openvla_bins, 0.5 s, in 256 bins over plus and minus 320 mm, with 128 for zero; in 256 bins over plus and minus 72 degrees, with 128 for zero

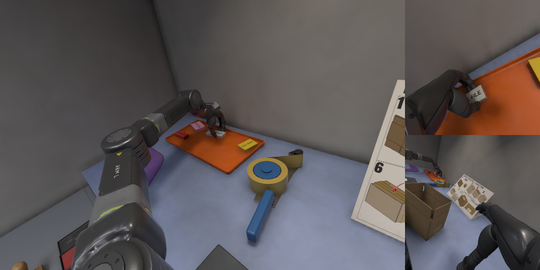R 455 259 -233, 1 62 79, 15 -78 61, 96, tips 14 -27 114, 21 121 114, 4 121 116, -13 122 112, -28 116 93. L 67 -11 848, 21 85 49, -61 50 -61, 30, tips 15 -25 124, 24 -69 125, 7 -70 124, -9 -41 59, -21 -40 53. Base. Head 64 24. Camera 1239, -21 -85 -49

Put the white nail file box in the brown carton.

128 128 128 128 128 128 255 128 128 128 128 128 128 128 128 128 128 128 128 128 128 128 127 109 109 128 130 130 40 128 128 128 128 128 128 128 128 128 128 128 127 128 127 127 128 128 128 128 128
